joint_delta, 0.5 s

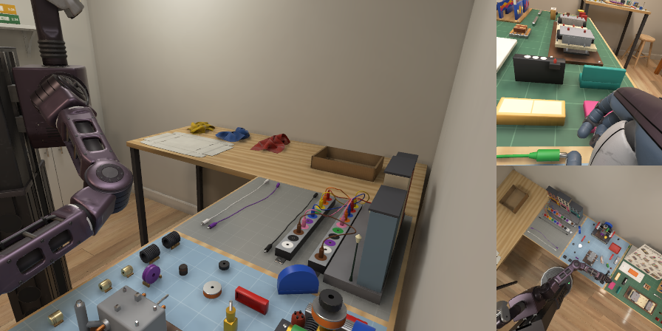R joints 41 52 132 74 -59 -37 38, -86 -723 34, 9 -49 -87, -98 -19 0, 8, tips 14 25 90, 15 54 92, 5 36 62, -8 34 55, -18 32 50. Torso joints 663. Base. Camera 215 -1046 490, 36 86 -35, 93 -38 3

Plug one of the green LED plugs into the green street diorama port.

R452511527420449519582503t500498500i500502500m500500500r500500500l500500500
